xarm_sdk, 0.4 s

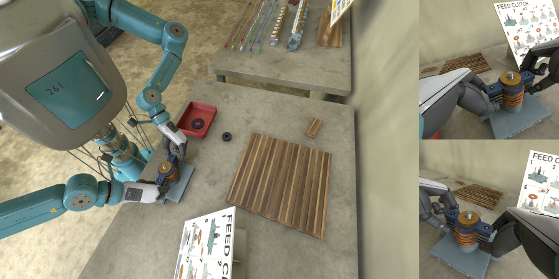R 500 -101 62, -7 50 -86, 99 16 2, 9, tips 15 30 124, 15 63 125, 7 45 63. L 486 -3 62, 10 -49 -86, -99 -16 -2, 9, tips 16 -30 125, 15 -63 126, 7 -45 63. Base. Camera 784 -185 638, -33 45 -83, 87 49 -9
right.set_servo_cartesian([500.2, -100.6, 61.8, 179.0, -30.2, 99.6])
right.set_gripper_position(80)
right.move_thumb(15.2, 30.2, 123.9)
right.move_index(15.1, 63.4, 125.3)
right.move_middle(6.9, 45.1, 62.6)
left.set_servo_cartesian([485.6, -3.3, 61.9, -178.6, -30.2, -81.3])
left.set_gripper_position(78)
left.move_thumb(15.5, -30.1, 125.0)
left.move_index(15.5, -63.1, 126.0)
left.move_middle(6.6, -44.8, 62.7)
base.move(0.0, 0.0, 0.0)

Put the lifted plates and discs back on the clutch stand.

right.set_servo_cartesian([500.1, -102.7, 63.7, 179.0, -30.2, 99.6])
right.set_gripper_position(182)
right.move_thumb(15.4, 19.2, 123.9)
right.move_index(15.1, 73.8, 125.3)
right.move_middle(6.9, 44.1, 66.6)
left.set_servo_cartesian([484.3, -3.8, 68.0, -178.8, -29.8, -82.2])
left.set_gripper_position(168)
left.move_thumb(15.9, -21.0, 123.8)
left.move_index(15.5, -72.8, 124.8)
left.move_middle(6.6, -43.8, 66.7)
